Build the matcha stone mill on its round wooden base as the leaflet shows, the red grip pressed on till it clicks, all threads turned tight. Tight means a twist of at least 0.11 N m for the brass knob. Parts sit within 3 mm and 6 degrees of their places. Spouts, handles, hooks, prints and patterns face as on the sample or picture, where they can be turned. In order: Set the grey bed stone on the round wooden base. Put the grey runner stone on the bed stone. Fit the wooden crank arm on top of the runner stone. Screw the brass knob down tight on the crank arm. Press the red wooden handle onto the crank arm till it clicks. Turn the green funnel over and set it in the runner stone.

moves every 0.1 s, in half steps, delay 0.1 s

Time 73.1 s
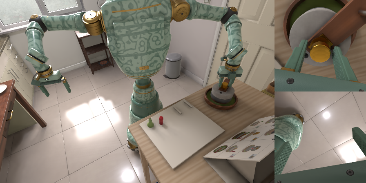C541 R377625398500600500401500487110e355550465 L616656419500600500600500497045e629575485

L500500500500392500500
L500498500500392500500e500500502
L500498500500392500500
L500500502502390500500
L500500500500390500500
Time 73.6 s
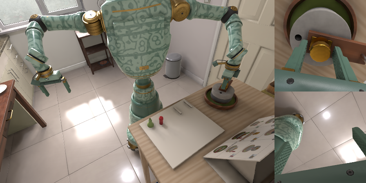C541 R377625398500600500401500487110e355549465 L616656419500600500556500583045e629574485

L500500500500390498500
L500500502502392499500
L498498500500394500500
L498500500500392500500
L500500502500390500500e499504504
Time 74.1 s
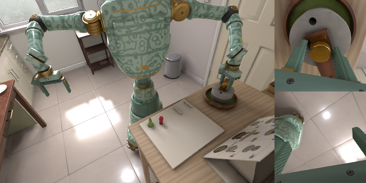C541 R377625398500600500401500487110e355549465 L616656418500600500459500591045e629573484

L502500500500392500500
L500500500500392500500
L500498500500392500500
L500498500500390500500
L500500500502390500500
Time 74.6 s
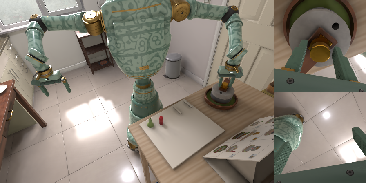C541 R377625398500600500401500487110e355549465 L616656418500600500401500514045e629573484

L500500500502390500500
L500500502500392500500
L500498500500392498500
L500498500500392498500
L500500500500390500500
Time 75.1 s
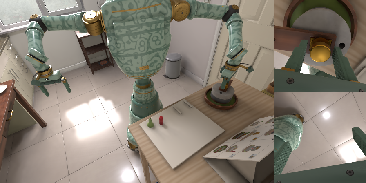C541 R377625398500600500401500487110e355549465 L616656419500600500436500423045e629573484

L500500502500390500500e500502502
L500500500500392500500
L500500500500408500500
L500498500500430500500
L500498500500458500500
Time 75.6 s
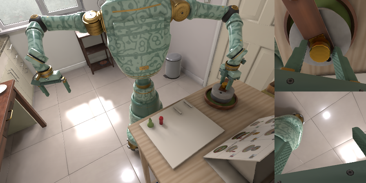C541 R377625398500600500401500487110e355550465 L616656418500600500527500404045e629573484

hold
hold
L500500502500500500483
hold
L500500500
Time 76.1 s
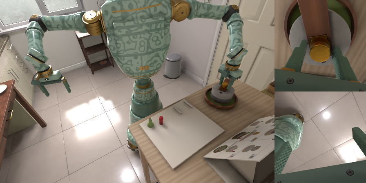C541 R377625398500600500401500487110e355550465 L616656419500600500545500411037e629572484

hold
L500500500500504500500
L500500500500524500500
L500500500500552500500
L500500500500580500500
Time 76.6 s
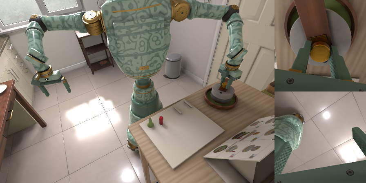C541 R377625398500600500401500487110e355550465 L616656419500600500534500406033e629573484

L500500500500598500500
L500500500500606500500
L500500500500608502500
L500500500500608502500e499504506
L500500500500610502500
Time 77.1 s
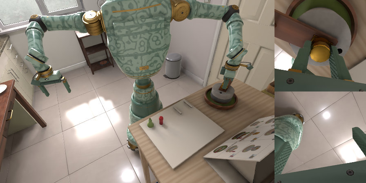C541 R377625398500600500401500487110e355550465 L616656419500600500445500417033e629573484

L500500500498608501500
L500500500498608501500
L500500500500608502500
L500500500500608502500
L500500500500608502500
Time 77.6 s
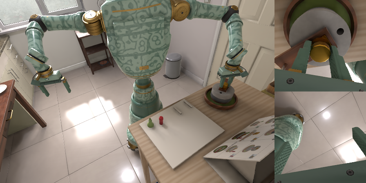C541 R377625398500600500401500487110e355549464 L616656419500600500400500503033e629573484

L500500500500610502500e499506506
L500500500500610502500
L500500500500610500500
L500500500500608500500
L500500500500610500500
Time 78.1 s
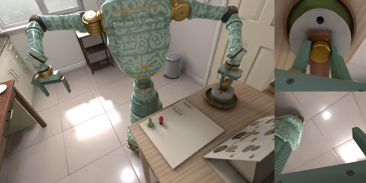C541 R377625398500600500401500487110e355549464 L616656419500600500450500586033e629574484

L500500500500608502500
L500500500500608502500
L500500500500608500500e497510503
L500500500500608500500
L500500500500608500500
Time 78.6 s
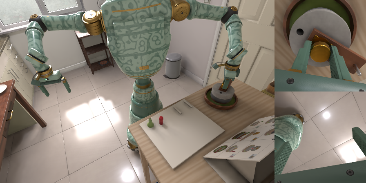C541 R377625398500600500401500487110e355549465 L616656419500600500547500589033e629575485

L500500500500610500500
L500500500500610500500
L500500500500608502500
L500500500500608502500
L500500500500606502500e499506506
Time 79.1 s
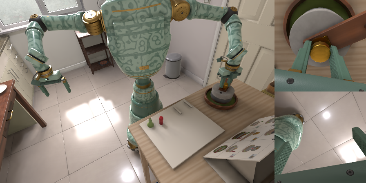C541 R377625398500600500401500487110e355549464 L616656419500600500600500507033e629575485

L500500500500592502500
L500500500500574502500
L500500500500544502500e497508503
hold
hold
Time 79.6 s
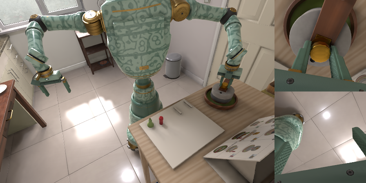C541 R377625398500600500401500487110e355549465 L616656419500600500584500445033e628576485

hold
L500500500500500500513
hold
hold
hold
L500498500500488500500
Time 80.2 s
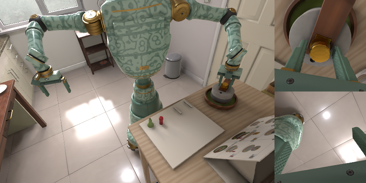C541 R377625398500600500401500487110e355549464 L616657418500600500584499445046e628577486

L500498500500464500500
L500500500500436500500
L500500502500412500500
L500500500500398500500
L500500500500394500500
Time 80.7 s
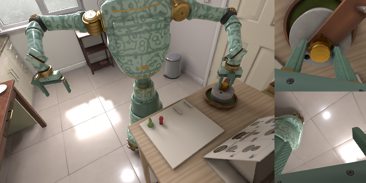C541 R377625398500600500401500487110e355549464 L616656419500600500599500486046e628576485

L500500500500392500500e500502500
L500498500500394500500
L498498501500394500500
L500498500500392500500
L500500500502392500500
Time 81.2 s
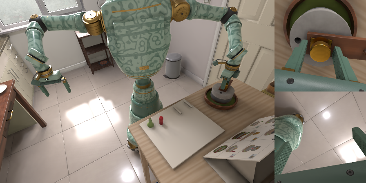C541 R377625398500600500401500487110e355550465 L616656418500600500566500575046e629575485

L500500500502392500500e498506500
L500500502500394498500
L500500502500394498500
L500498500500394500500
L500498500500392500500
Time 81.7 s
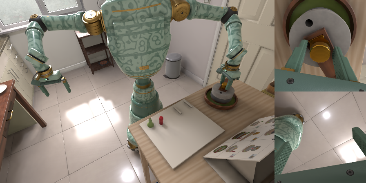C541 R377625398500600500401500487110e355549464 L616657419500600500473500596046e629575485

L500500500500392500500
L500500500500394500500e498508501
L500500500500402500500
L500500502502418500500
L500498500500444500500
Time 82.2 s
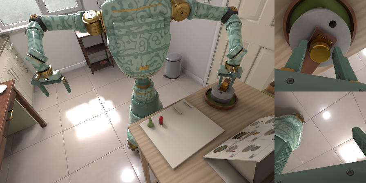C541 R377625398500600500401500487110e355549464 L616657419500600500405500531046e629575485

L500500500500472500500
hold
hold
hold
L500498500500500500483
hold
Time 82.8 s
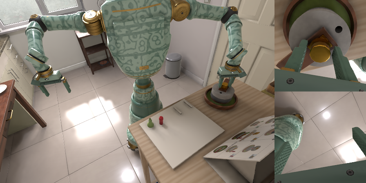C541 R377625398500600500401500487110e355549464 L616657418500600500400500505046e629575485

hold
hold
L500500500500512500500
L500500500500536500500
L500500500500560500500
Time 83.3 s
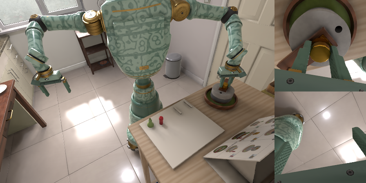C541 R377625398500600500401500487110e355549464 L616656418500600500400500508032e629575485

L500500500500582500500
L500500502500596500500
L500500502500602500500
L500500500500602502500
L500500500500602502500
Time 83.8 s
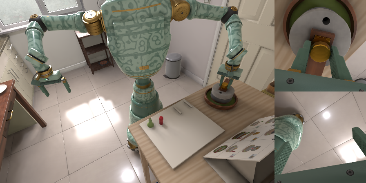C541 R377625398500600500401500487110e355549464 L616656419500600500432500573033e629575485

L500500500498602500500e499504504
L500500500498600500500
L498500500500602500500
L500500500500602500500
L500500500500602500500
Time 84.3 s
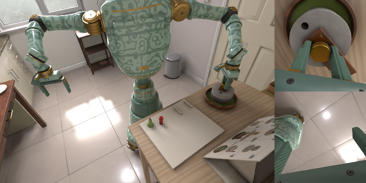C541 R377625398500600500401500487110e355549465 L616656418500600500517500598034e629575485

L502500500500602500500e498508501
L500500500500602500500
L500500500500602502500
L500502500500602502505
L500502500500600502500
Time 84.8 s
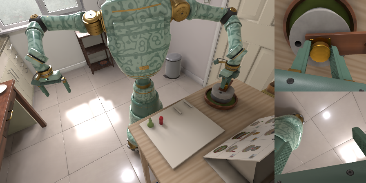C541 R377625398500600500401500487110e355549465 L616656419500600500589500545034e628576485

L500500502500594500500
L500500500500578500500
L500500500500556500500e497508503
L500500500500528502500
hold
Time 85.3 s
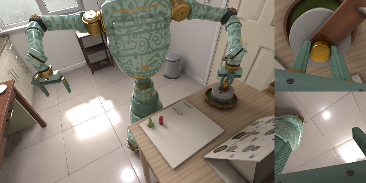C541 R377625398500600500401500487110e355549465 L616656418500600500596500473033e628577485

hold
L500500500500502500522
hold
hold
hold
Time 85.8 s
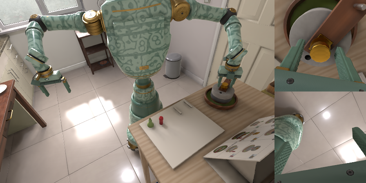C541 R377625398500600500401500487110e355549464 L616657418500600500595500469055e628577485

hold
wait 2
L500488502
L498474500
L479458493500490500500
L459450484500476500500
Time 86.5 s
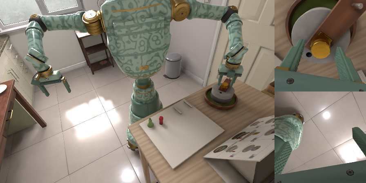C541 R377625398500600500401500487110e355549464 L616653418500600500595500470055e629574485

L432468473500462500500
L412492464500452500500
L401506458500448500500
L401510458500446500500
L399512459500446500500
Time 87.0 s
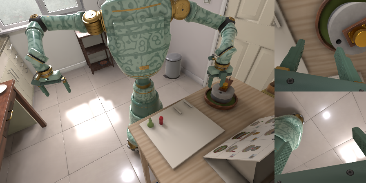C541 R377625398500600500401500487110e355549464 L595648410500600500600500509055e625586477

L399512459500444500500e451570429
L401512460500444500500e447562428
L401512460500446500500e445550427
L402512462500446500500e443540429
L400512462500444500500e437536429
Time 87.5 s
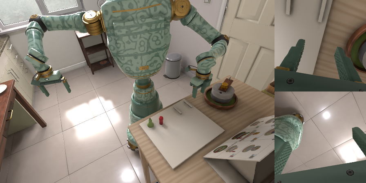C541 R377625398500600500401500487110e355549465 L568652399500600500583500556055e612604458

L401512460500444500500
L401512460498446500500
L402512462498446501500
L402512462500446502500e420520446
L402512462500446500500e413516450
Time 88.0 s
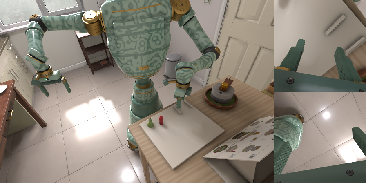C541 R377625398500600500401500487110e355549464 L541655388500600500545500589055e594611439

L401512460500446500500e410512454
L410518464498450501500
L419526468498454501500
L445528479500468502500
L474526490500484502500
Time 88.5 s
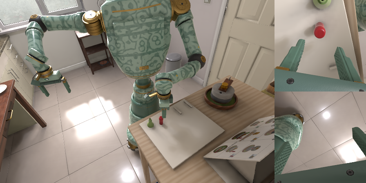C541 R376625398500600500401500487110e355549464 L517661378500600500502500600055e571614428

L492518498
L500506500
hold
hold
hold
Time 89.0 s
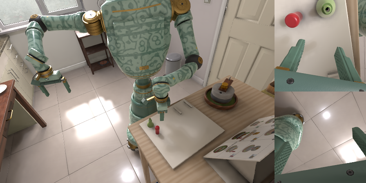C541 R376625398500600500401500487110e355549465 L515664377500600500497500600055e567615428

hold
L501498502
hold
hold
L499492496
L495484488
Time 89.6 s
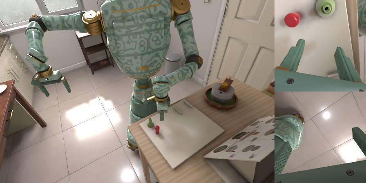C541 R376625398500600500401500487110e355549465 L515663377500600500497500600055e567615428

L485480468
L476482447
L470494437
L473508440
L483516461498500500500
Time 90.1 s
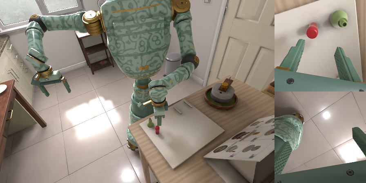C541 R376625398500600500401500487110e355549465 L509660366500600501497499600055e559609421

L492518484
L499512496
hold
hold
L500500502
hold
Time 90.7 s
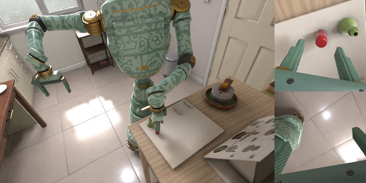C541 R377625398500600500401500487110e355549465 L508663362500600500497500600055e553607418

hold
L501512502
L501528502
L500542502
L500552502
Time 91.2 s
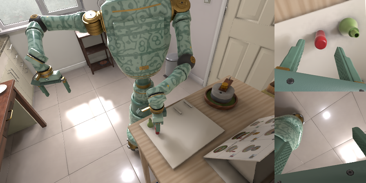C541 R377625398500600500401500487110e355549465 L508666362500600500497500600055e553608419

L500546502
L501534502
L502516500
L500504500
hold
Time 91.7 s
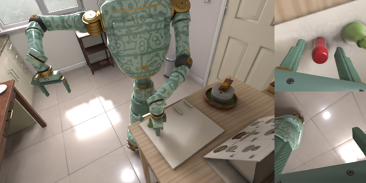C541 R377625398500600500401500487110e355549465 L508677362500600500497500600055e550609420

hold
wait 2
L500500502500500500460
L500500502500500500460
L500498500500500500466
hold
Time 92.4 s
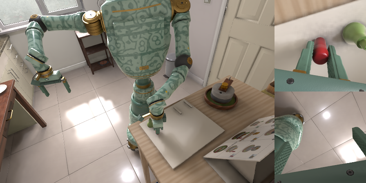C541 R377625398500600500401500487110e355549465 L508677362500600500497500600024e550609420

hold
hold
L501486502
L503468503
L513444507500496500500
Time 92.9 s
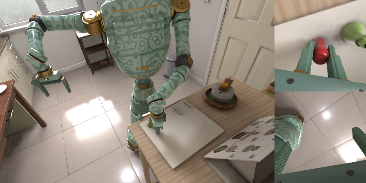C541 R376625398500600500401500487110e355549465 L508675362500600500497500600023e551609420

L527426515500492500500
L551424529502486500500
L570436542502482499500
L583452549502478499500
L590464553502476499500
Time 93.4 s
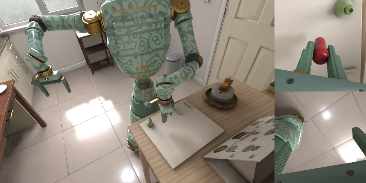C541 R377625398500600500401500487110e355549465 L520657369500600499486501599023e565611423

L594476555502476500500
L593482557502476500500
L595486558502476499500
L596486556502476499500e585484557
L595488558504474501500e581482565
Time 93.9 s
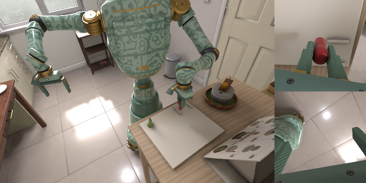C541 R377625398500600500401500487110e355549465 L545651384500600499465501594023e590610435

L597486558502474500500e580474571
L597486558502474500500e577468574
L596486556502474500500e570462576
L594488555502476499500
L596488556502476499500
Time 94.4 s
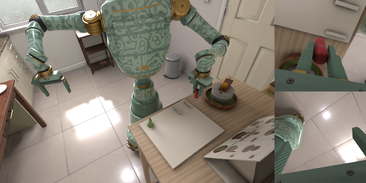C541 R377625398500600500401500487110e355549465 L570647399500600500444500583023e611603455

L596486556500476500500
L593486557500474500500
L593486557502474500500e545412579
L595486558502474500500e541384569
L595486558502476500500
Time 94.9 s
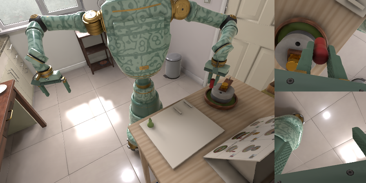C541 R377625398500600500401500487110e355549464 L595644414499600500426499567023e626584477

L590486554500478500500e517298506
L591488551500476500500
L595488552500474500500
L591492551500476500500
L581500546499478498500
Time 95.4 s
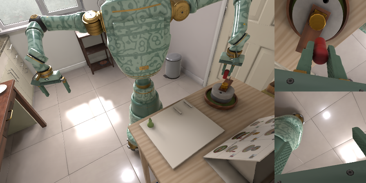C541 R376625398500600500401500487110e355549465 L620641428500600500413499550023e629540481

L558510534500484498500
L530516520500492500500
L511512507
hold
hold
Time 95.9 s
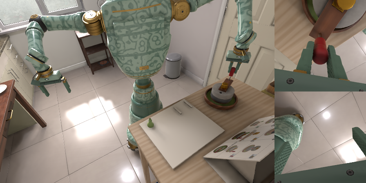C541 R377625398500600500401500487110e355549465 L631643435500600500409500541023e628534483

hold
hold
hold
L498500500
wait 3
L499506496
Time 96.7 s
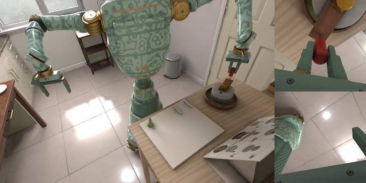C541 R377625398500600500401500487110e355549465 L631643435500600500409500541023e628535483

L499514494502500500500
L501518496
L500518498
L500522500
L500526500
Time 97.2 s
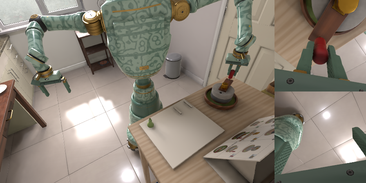C541 R377625398500600500401500487110e355549465 L631648434500600501409499541023e629539483

L500528502
L500526502
L500522500
L500522500
L500526500
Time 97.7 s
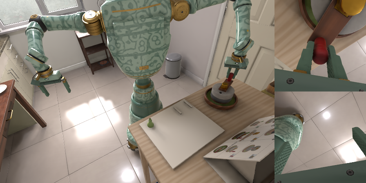C541 R376625398500600500401500487110e355549464 L631653434500600500409500541023e630545483

L500530500
hold
hold
L500520502
L500514502
L498506500
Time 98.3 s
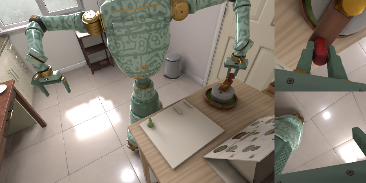C541 R376625398501600500401500487110e355549464 L631653434501600500409500541024e630546483

L498496500
L498490500
L498486500
hold
L500494500
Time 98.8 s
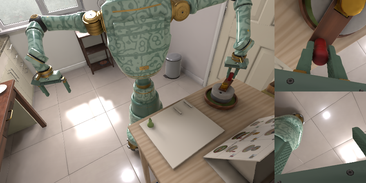C541 R377625398500600500401500487110e355550465 L631652434500600501409500541024e630544482

hold
hold
L500500502
L500504500
L500504500
hold
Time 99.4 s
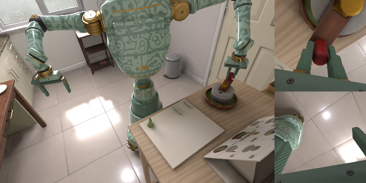C541 R377625398500600500401500487110e355549465 L631652434500600500409499541024e630544483

hold
R513502497500500500460 L500500502500500500540
R532506495500500500460 L500500502500500500540
R560510490500500500461 L500500500500500500534
R584514485 L500498500
